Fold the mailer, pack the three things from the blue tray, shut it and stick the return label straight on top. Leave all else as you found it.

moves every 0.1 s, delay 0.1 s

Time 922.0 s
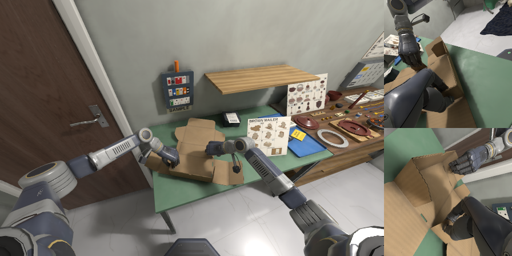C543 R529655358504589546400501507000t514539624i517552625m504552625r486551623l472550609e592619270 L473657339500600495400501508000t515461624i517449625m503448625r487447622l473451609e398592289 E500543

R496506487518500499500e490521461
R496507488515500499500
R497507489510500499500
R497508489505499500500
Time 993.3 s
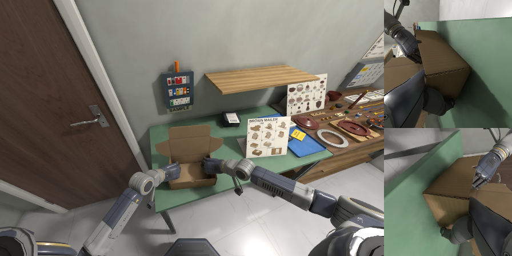C543 R525662344501572569401510490018t516531624i522564625m504563625r488563622l473566609e609603268 L473663337484571569401488489011t515468624i521441624m504441625r487443622l472439609e419633235 E500543

Rt499499500i500499500 L499513501507502502500t499495498
hold
Lt499494499
hold
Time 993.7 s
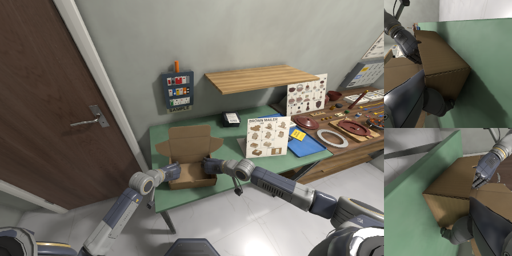C543 R525663344500572569401510490018t515530624i521563625m504563625r488564622l473566609e609603267 L473663337484571569401488489012t514468624i521441624m504441625r487443622l472439609e419633235 E500543

Lt499493499
R501502499501499501500t500497500i500503500m500503500r500503500l500503500 L499511501507501501500t499496499i500497500m500497500r500497500l500497500
R502501499501498506500 L498504500507501499500t500497499
R503497499500498509500t500496500i500504500m500504500r500504500l500504500 L497496500506501496500m500497500
